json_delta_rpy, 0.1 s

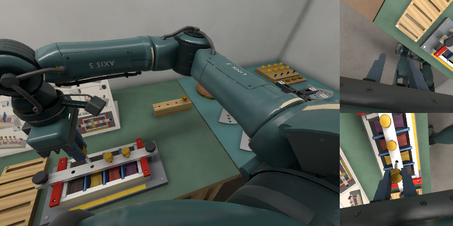R 370 34 168, 0 -1 -100, -97 24 0, 21. L 328 310 242, 0 0 -100, 16 -99 0, 42. Base. Camera 99 -44 470, 61 -38 -69, -53 -85 0

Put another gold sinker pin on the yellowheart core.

{"right": {"position": {"x": 0.1, "y": 0.3, "z": -1.5}, "grip": 0.00}}
